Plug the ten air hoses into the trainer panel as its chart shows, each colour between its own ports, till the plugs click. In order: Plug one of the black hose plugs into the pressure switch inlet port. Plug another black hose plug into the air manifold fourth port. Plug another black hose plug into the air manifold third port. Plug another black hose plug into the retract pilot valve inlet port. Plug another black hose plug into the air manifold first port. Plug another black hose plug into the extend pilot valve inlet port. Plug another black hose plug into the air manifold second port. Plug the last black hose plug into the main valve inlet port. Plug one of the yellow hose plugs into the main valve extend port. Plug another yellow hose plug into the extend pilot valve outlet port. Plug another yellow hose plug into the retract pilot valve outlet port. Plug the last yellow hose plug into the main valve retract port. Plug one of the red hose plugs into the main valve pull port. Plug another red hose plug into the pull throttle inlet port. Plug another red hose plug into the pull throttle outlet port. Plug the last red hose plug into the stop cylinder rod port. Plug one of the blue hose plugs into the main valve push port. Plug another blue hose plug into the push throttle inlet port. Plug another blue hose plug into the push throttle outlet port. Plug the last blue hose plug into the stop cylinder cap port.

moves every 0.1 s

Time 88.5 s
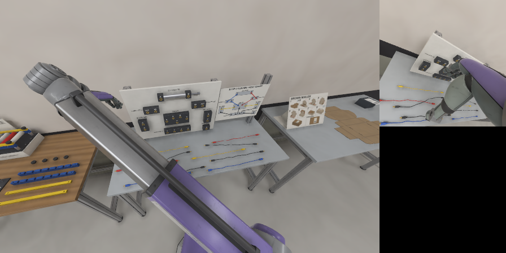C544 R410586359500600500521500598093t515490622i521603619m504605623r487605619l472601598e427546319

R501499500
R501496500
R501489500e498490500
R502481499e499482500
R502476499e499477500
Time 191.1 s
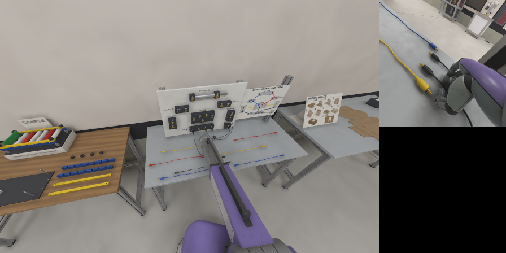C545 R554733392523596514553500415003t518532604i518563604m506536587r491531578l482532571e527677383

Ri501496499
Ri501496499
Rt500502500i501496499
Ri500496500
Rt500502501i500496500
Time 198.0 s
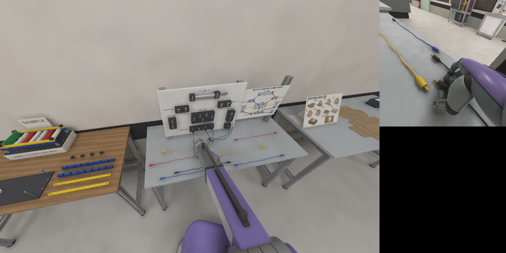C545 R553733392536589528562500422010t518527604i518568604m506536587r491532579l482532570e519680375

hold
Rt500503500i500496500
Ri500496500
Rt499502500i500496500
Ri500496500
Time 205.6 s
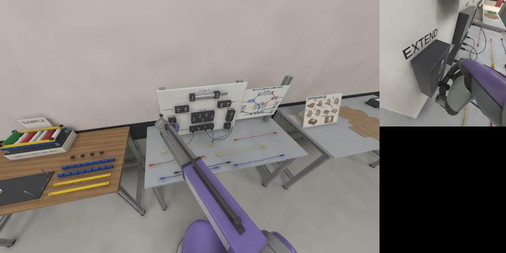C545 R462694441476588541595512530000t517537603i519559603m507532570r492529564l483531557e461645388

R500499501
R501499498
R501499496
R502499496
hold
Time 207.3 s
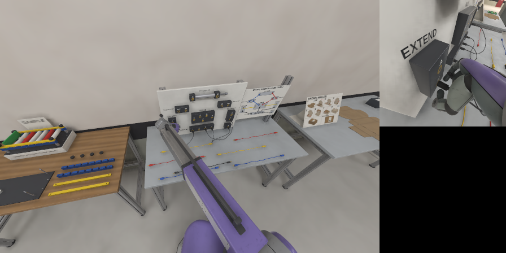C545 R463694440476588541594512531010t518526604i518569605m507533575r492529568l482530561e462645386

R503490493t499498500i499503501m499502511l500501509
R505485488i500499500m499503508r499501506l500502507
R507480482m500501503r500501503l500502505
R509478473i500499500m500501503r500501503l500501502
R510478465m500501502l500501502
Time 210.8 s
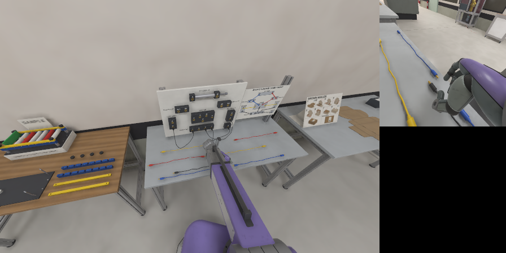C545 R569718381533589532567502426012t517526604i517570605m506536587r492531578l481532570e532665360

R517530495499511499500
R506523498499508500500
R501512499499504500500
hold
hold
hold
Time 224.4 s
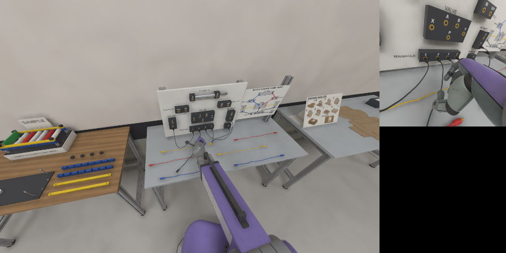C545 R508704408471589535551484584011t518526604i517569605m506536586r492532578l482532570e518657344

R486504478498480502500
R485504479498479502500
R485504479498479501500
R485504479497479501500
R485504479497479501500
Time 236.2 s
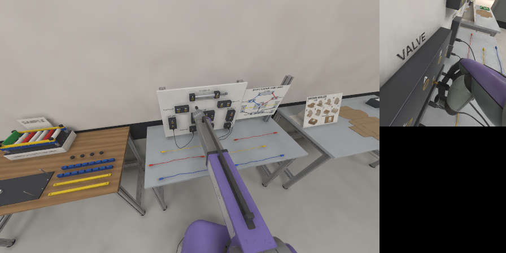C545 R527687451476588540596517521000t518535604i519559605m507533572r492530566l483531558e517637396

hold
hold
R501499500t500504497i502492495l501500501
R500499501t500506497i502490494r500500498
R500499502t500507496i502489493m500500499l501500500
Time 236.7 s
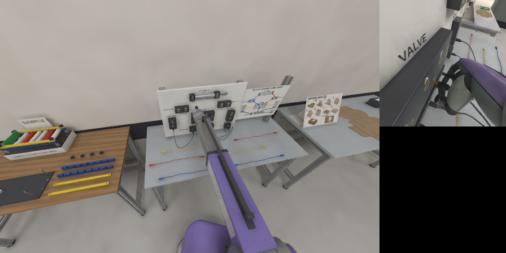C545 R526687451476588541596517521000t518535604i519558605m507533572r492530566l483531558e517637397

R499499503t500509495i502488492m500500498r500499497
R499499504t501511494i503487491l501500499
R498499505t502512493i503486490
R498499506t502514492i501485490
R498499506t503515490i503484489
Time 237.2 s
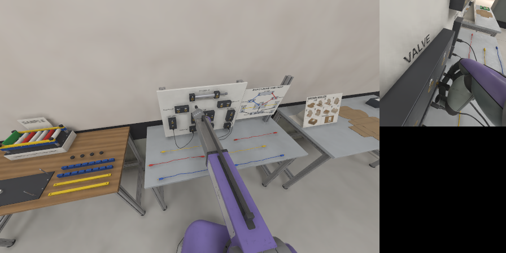C545 R526687453476588541596517521000t517536604i519557603m507533571r492529564l483531556e516637399

R498499507
R498500507
R498500507i503485490m500500499
hold
hold
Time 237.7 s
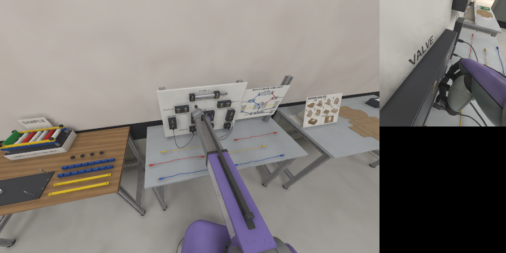C545 R526687455476588541596517521000t516536604i519557603m507533570r492529564l483531556e516638401

hold
R499499503
R500499500
R501499498
R501499496
R501499495
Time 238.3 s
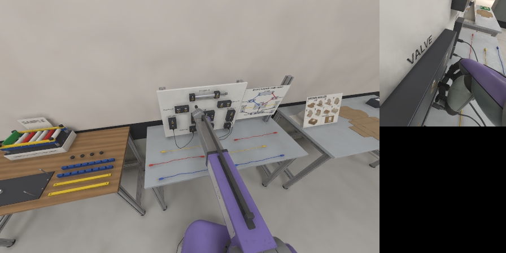C545 R526687454476588541596517521000t518536605i520557603m507533570r492529564l483531556e516637399

Rt502514490i502487492
Rt502515489i502486491
Rt502516489i503485491
hold
hold
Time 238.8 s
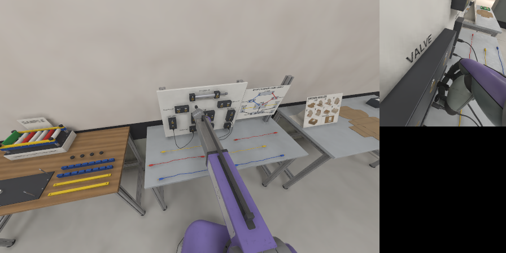C545 R526687453476588541596517522000t519536605i519557603m507533570r492529564l483531556e516637398

hold
R501498498t501509495i502492496r500500499
R501498499t500500499i500500499r500500499l501500500
R501499500t500499500i500501500r499500500l499500500
Rr499500500l500500501
Rt500499500r499500500l500500501
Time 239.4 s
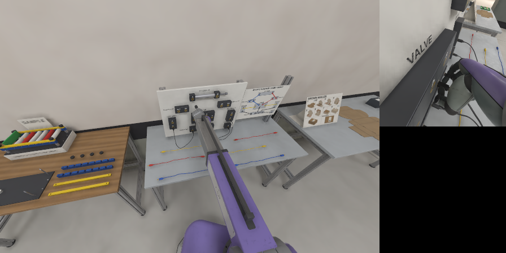C545 R526687454476588541596517521000t518534605i519559604m507533570r492529564l482531556e516637399

Rt500499500i499501500r501500500l501500500
R501498499t500495500i499505501m500500501r501500500l501500501
R501497499t499492498i498510501m500501507r500500505l500501504
R502494496t499490499i498510501m500501511r499501510l500500506
R503490493t499496499i499506500m500501506l500501510
R506485488i500501500m500501507r499502507l500501509
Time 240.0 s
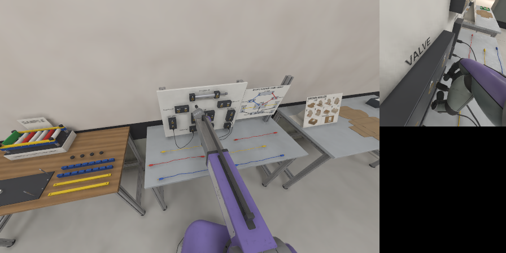C545 R526686453476588541596517521012t517525604i517569605m507533578r492529571l482531561e517636398

R508480482m499503507r500502504
R510478473t500501500m499502507
R511479465m500501503r500501501l500501502
R510483464m500501502l500501502
R509488468
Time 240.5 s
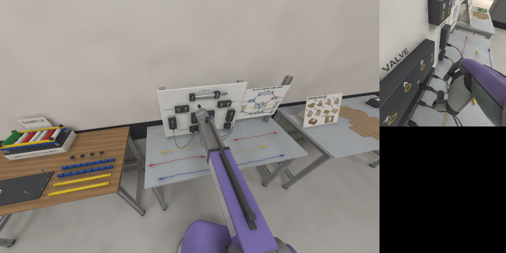C545 R531676440476588541596517521012t517526604i517569605m507536586r491532578l482532569e521628385

R505494480
R503498491l500500501
hold
hold
hold
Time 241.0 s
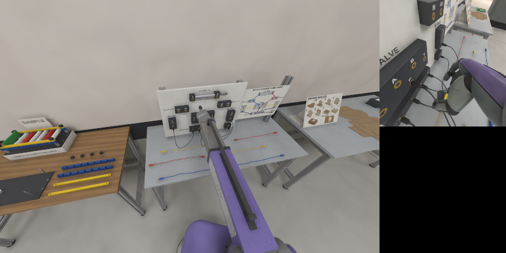C545 R532675435476588541596517521012t517526604i517569605m506536586r491532578l482532570e522627380

R498499487500495500500
R494501475501490500500
R482506465501486499500
R471513463501483498500
R463517463501481498500
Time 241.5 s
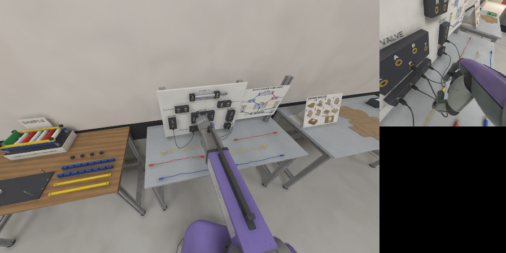C545 R525678424471588537592515538012t517526604i517569605m506536587r491532578l482532570e520630367

R461519464501480499500
R461519465501480499500
R460519466501480499500
R460519466501480499500
R460520467501480499500
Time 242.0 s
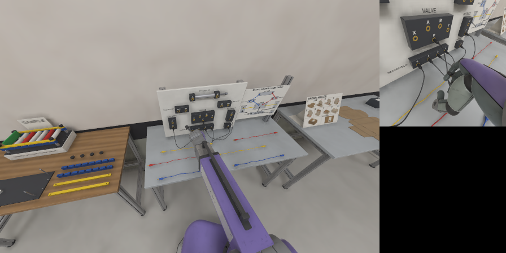C545 R505688407463589527574511566012t517526604i517569605m506536587r491532578l482532570e513638348

R460520467501480499500
R459520468502480499500
R458519471502480500500
R456520473501480500500
R454522476501480500500
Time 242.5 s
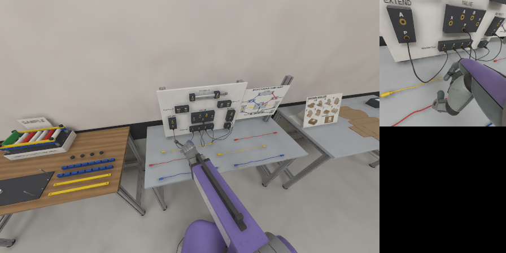C545 R484698392457589516549507587012t517526604i517569605m506536587r491532578l482532570e505647335

R452522481502480500500
R450522490502480500500
R450520501501480500500
R454517517501480500500
R460514532502480501500
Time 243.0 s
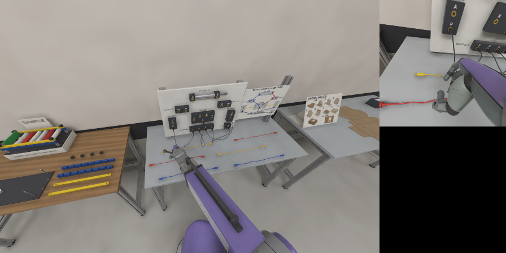C545 R461709388455589504517504598012t517526604i517569605m506536587r491532578l482532570e493656337

R465513543502480501500
R470514547502480501500
R476520543502481501500
R482526534502483501500
R490529520502486501500
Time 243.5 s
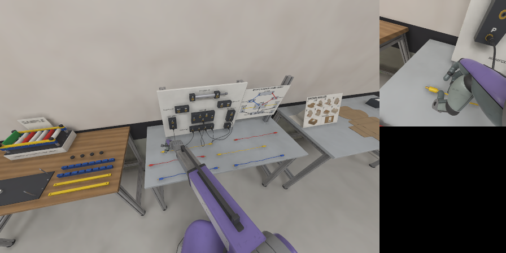C545 R446718407456589492485501599012t517526604i517569605m506536587r491532578l482532570e487666362

R497527509502489501500
R500517503501493501500
hold
hold
hold
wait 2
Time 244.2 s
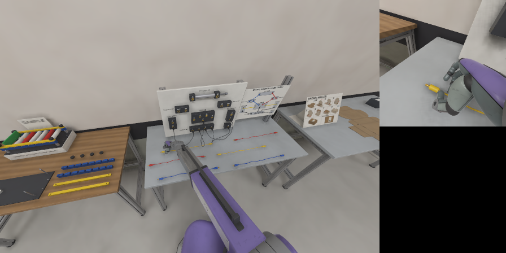C545 R445726409456589489475500597012t517526604i517569605m506536587r491532578l482532570e488674368

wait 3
R493504498500499500500
R487510496500498500500
R487514495
R493513497
R498511498
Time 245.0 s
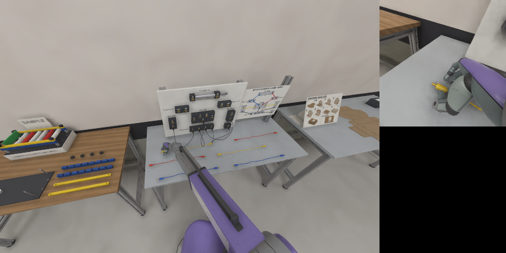C545 R441730408456589488473500596012t517526604i517569605m506536587r491532578l482532570e484678367

R500508499
R501505499
R501502500
hold
R501501499
Ri499501501
hold
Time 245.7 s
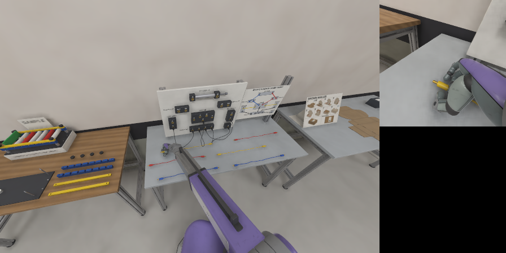C545 R440733408456589488473500596012t517526604i518569605m506536587r491532578l482532570e484680368

hold
Rt500504500i500497501
Rt500505500i500496500
Ri500496500
Rt500503500i500496500
Ri501496500
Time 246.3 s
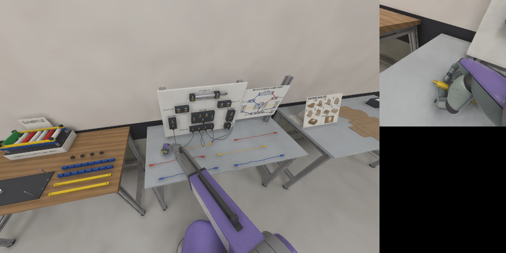C545 R440733408456589488473500596004t518531604i518564604m506536587r491532578l482532570e484680368

Ri501496500
Rt500502500i501496499
Rt499503500i500496499
Rt499504500i500496499
Rt500499500i500499500
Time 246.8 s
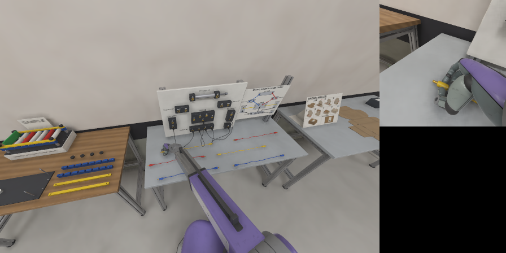C545 R440733408456589488473500596000t518534604i519559604m506536587r491532578l482532570e484680368

Rt500503499i501496498m500499499r500499498l501500499
Rt500506497i501493496m500498496r500499496l501499496
Rt500509496i501491495l502499496
R501500500m500498496r500499496l502499496
Rt500508496i502491495m500498496r500499496l501500496
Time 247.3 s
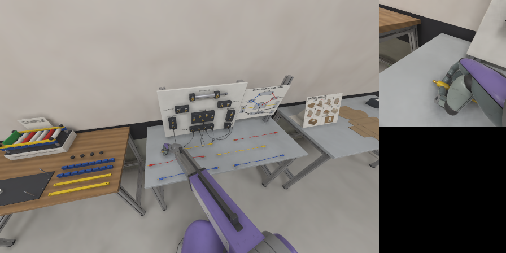C545 R441733408456589488473500596000t518535603i519558603m506534582r492531574l483531565e484680368

Rm500498496r500499496l501499496
Rm500499496r500499496l501499496
Rm500499496r500499496l501500496
Rm500499496r500499496l500500497
R500499500t500509495i501490494m500499496r500499496
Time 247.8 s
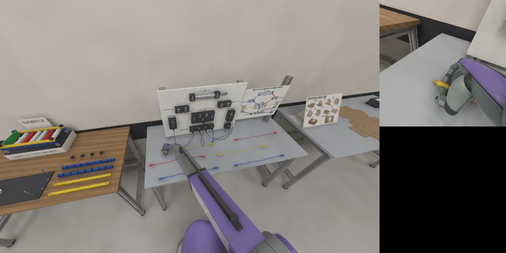C545 R441733408456589488473500596000t518536604i519559604m507532576r492529569l484531559e484680368

R500493500t501512493i502487492m500499496r500500496l500500498
R500485499r500500496
R501473496499502500500t501510494i503489493m500500497r500500496
R500463492498505500500t500506496i501492496r500500496
R498454485496508500500t500505497i501494497m500501498
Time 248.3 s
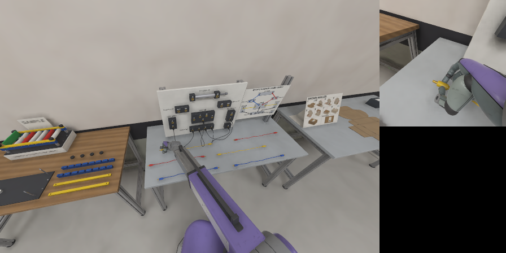C545 R440722406456589488477502597000t518536604i519559604m507532571r492529564l483531556e484672365

R496448478495510499500i501493496m500501498
R496446472495511499500t501507496i502491495
R496447469495511500500t501508495i502490494
R495449467495511500500t501510494i502489493r500500499
R494449467494511500500t501511493i503488492
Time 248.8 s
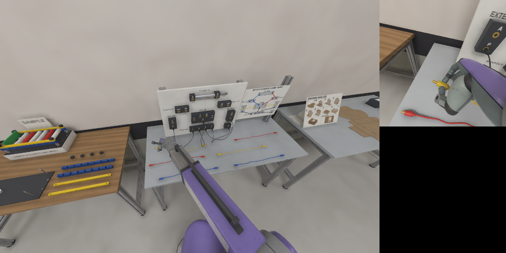C545 R438697393454588489496510599000t518536604i519558604m507532570r492529564l483531556e480649351

R494449466494511500500t501513492i503487491
R494449466494510501500
R495450465494510501500i503487492
R494451466495510501500
R494450465495511501500
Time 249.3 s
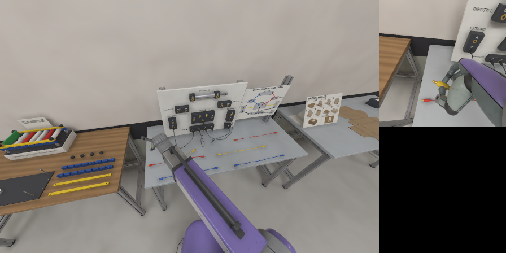C545 R435673376451587490514519597000t518536604i519558604m507532570r492529564l483531556e475627335

R494450465494511501500
R495451465494510501500
R495451465494510502500
R496451465494510502500
R497450466494510502500
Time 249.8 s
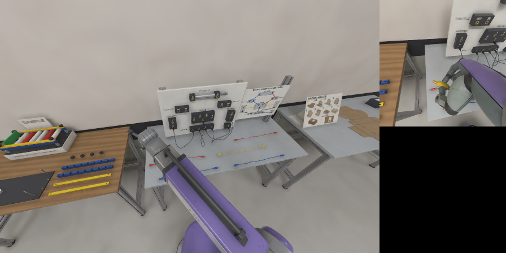C545 R433649360447585492531528591000t518536604i519558604m507532570r492529564l483531556e472607321

R501448468495510502500
R506448472495510502500
R517451481495511503500
R528459493494511503500
R539477511494510503500
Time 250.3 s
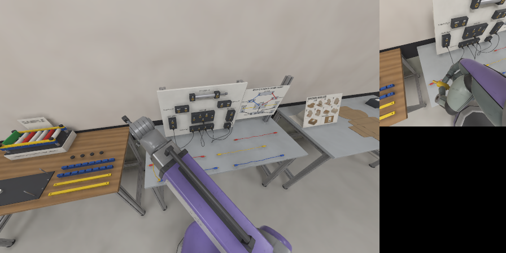C545 R440626351443582496546536581000t518536604i519558604m507532570r492529564l483531556e475587312

R544495526495510503500
R543511535495510503500
R541519539496511503500
R538523540496511503500
R537525540496511503500
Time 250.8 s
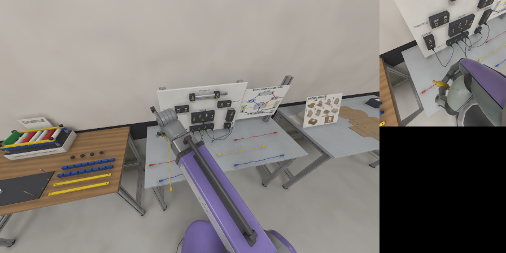C545 R459633369437578500557545569000t518536604i519558604m507532570r492529564l483531556e489590325

R535527539497511503500
R535529539497512503500
R534529539497512503500
R533529539497511504500
R533529540497511504500
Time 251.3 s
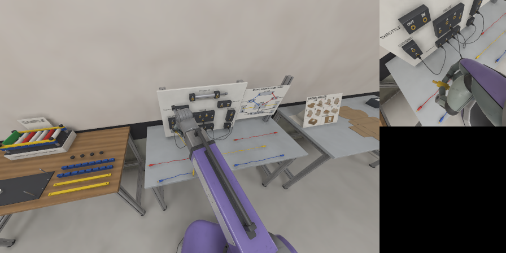C545 R475648388433574507565553554000t518536604i519558604m507532570r492529564l483531556e501601342

R533529540498511504500
R533529540498511503500
R533529540498512504500
R532529540498512504500
R532529540498511504500t503513491i503488493
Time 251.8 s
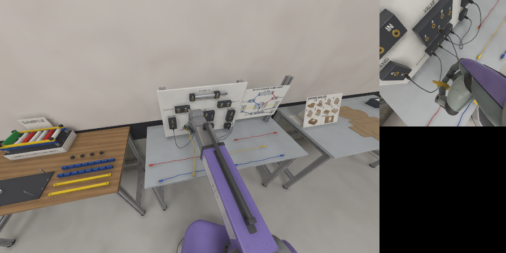C545 R491662409430569517569561539000t518536604i519558604m507532570r492529564l483531556e513612360

R531529540498511504500
R531528541498512504500
R529528542499512504500
R528527543499511504500
R521523540499510504500
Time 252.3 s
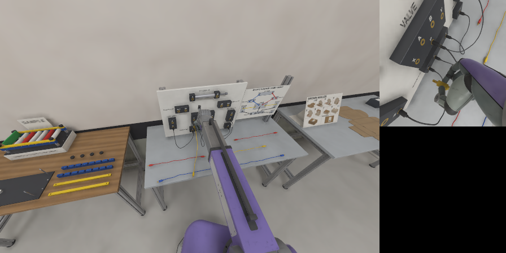C545 R505676430429565527570567524000t519536604i519558604m507532570r492529564l483531556e524625379

R513518536500508504500
R506511529500506502500
R501506522
R499501512
Rt500509494i502491495
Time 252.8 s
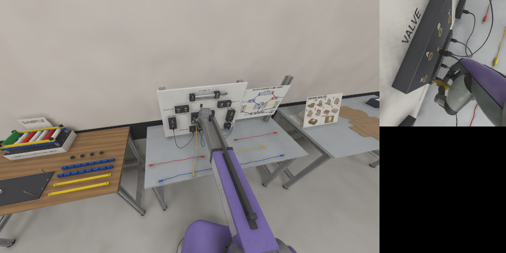C545 R507681442429563532570569519000t519536604i519558604m507532570r492529564l483531556e526630392

Rt500505496i501495497
hold
Ri501494497
R500498499500501501500
hold
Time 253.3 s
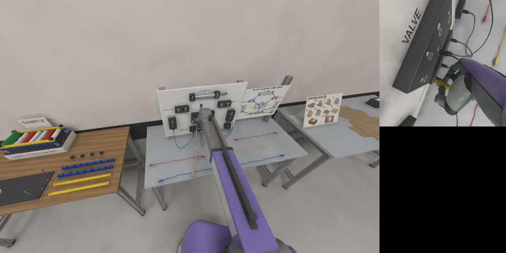C545 R507681442429563533570569518000t519536603i519560604m507533570r492529564l483531556e526630392

hold
hold
R500497502500498500500
R499496506500497499500
R498497508
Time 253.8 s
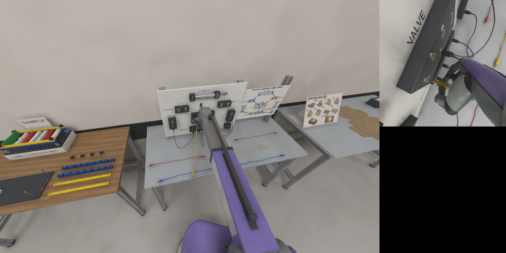C545 R506680443429563531570569520000t519536603i519560604m507533570r492529564l483531556e526629393

R498498506
R499499504
R500498504
R500498503
R500498502
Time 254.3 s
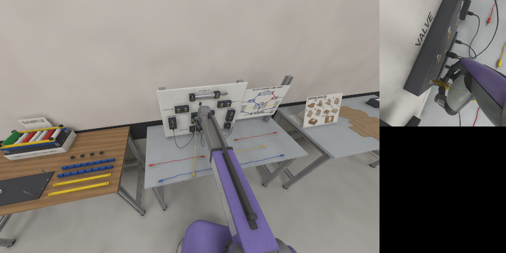C545 R506680446429563531570569520000t519536603i519560604m507533570r492529564l483531556e525629396

R500499502
hold
R501499501
Rt500505497i501492496
Rt500506496i501490494
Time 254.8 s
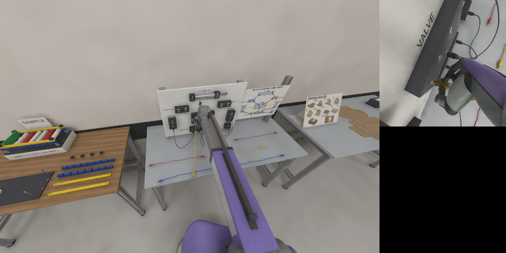C545 R505680447429563531570569520000t518536603i519560604m507532570r492529564l483531556e525629397

Rt501508496i502489494
Rt501507496i502491495
R500498500t501506496
Rt501508495i502490494
R500498501t501510494i502488493
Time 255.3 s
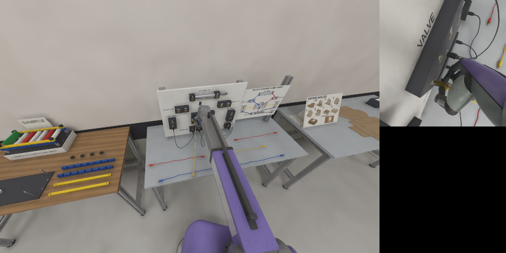C545 R505680447429563531570569520000t518536603i519559604m507532570r492529564l483531556e525629397

R499499503t501511493i503487492
R499499504t501513492i503486491
R498498505t502514491i504485490
R499498505
R498498506i503485490
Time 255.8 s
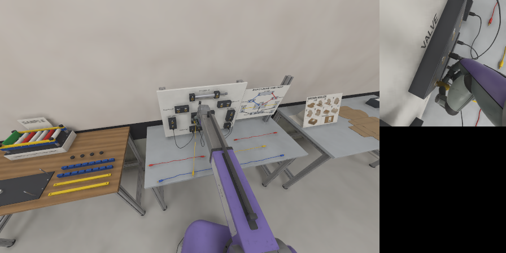C545 R505680449429563531570569520000t517536603i519558603m507532570r492529564l483531556e524629399

R498499507
R498499507
R498499507
R498498505
hold
hold
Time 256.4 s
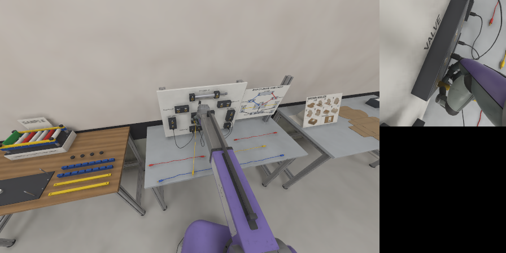C545 R505680450429563531570569519000t517537603i520558603m507532570r492529564l483531556e524629401

R499498501
R500499498
R501499496
R501498495
R501498496
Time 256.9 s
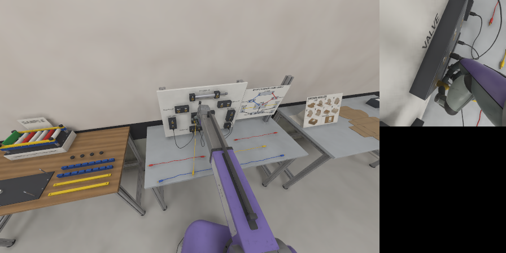C545 R505680448429563531570569520000t519536604i520558603m507532570r492529564l483531556e524629399

Rt500513492i502487492
Rt500514490i502485490
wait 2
R501498498t500508496i501492496
R501498499t499500500i499500500r500500499l501500500
Rt500499500i499500500r500500499l500500499
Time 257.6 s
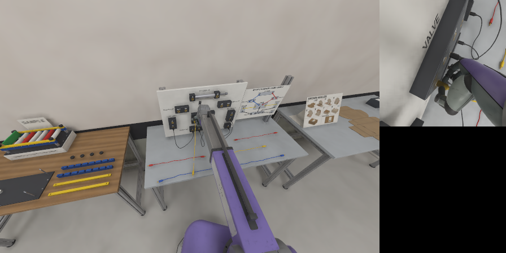C545 R505680448429563531570569520000t518536605i519559604m507532570r492529564l483531556e524629399

R500499500i499500499r499500500l500500501
Rt500499500i500500499r499500500l500500501
Rt500498500i500501500r500500501
R501498499t500495500i500505501m500500501
R502497498t499491500i499509501m500500503r500500503l500501505
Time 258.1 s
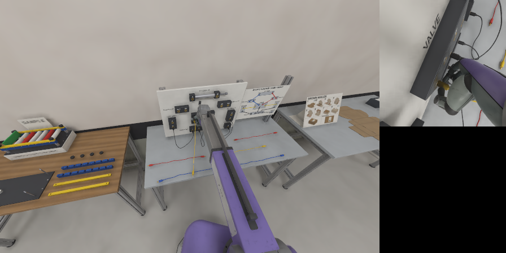C545 R505680449429563531570569520000t518533605i519562604m507533570r492529565l483531556e524629399

R505495496i499509501m500502511r499502509l500500505
R508493493t499496499i499505500m500503513l500501509
R513489489i500501500m500502511r500501505l500500505
R517485484i500499500m500502507r500501505l499502507
R520484475r500501503l499501504
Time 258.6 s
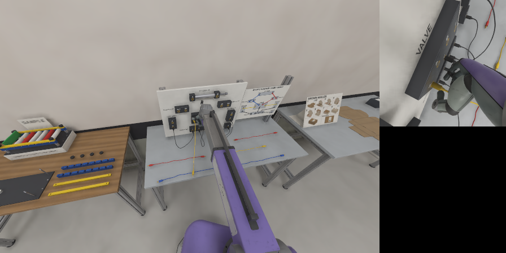C545 R509676445429563531570569520012t517526604i518570605m507535584r492530575l482531566e528626395

R521484468r500501503
R518487465l500500503
R514491469
R508496480
Rm499501501
